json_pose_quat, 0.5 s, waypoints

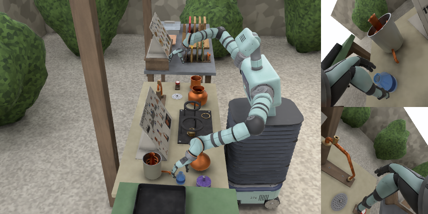R 563 -337 1012, 0 0 -100, 97 -26 0, 81, tips 13 -10 103, 18 89 104, 3 90 105. L 568 510 769, -1 0 -100, -91 -42 0, 66, tips 13 0 105, 18 -78 106, 4 -78 105. Base. Camera 638 1553 1922, 2 -82 -57, -100 -1 -2
{"right": {"position": [0.563, -0.337, 1.012], "rotation": [0.001, 0.794, 0.608, -0.002], "gripper": 0.081, "thumb": [0.013, -0.010, 0.103], "index": [0.018, 0.089, 0.104], "middle": [0.003, 0.090, 0.105]}, "left": {"position": [0.568, 0.510, 0.769], "rotation": [0.000, 0.843, -0.537, -0.003], "gripper": 0.066, "thumb": [0.013, 0.000, 0.105], "index": [0.018, -0.078, 0.106], "middle": [0.004, -0.078, 0.105]}, "base": [0.000, 0.000, 0.000]}

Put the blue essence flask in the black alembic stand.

{"left": {"position": [0.568, 0.510, 0.730], "rotation": [0.001, 0.846, -0.534, 0.000], "gripper": 0.053, "thumb": [0.013, -0.005, 0.105], "index": [0.018, -0.070, 0.106], "middle": [0.004, -0.068, 0.105]}}
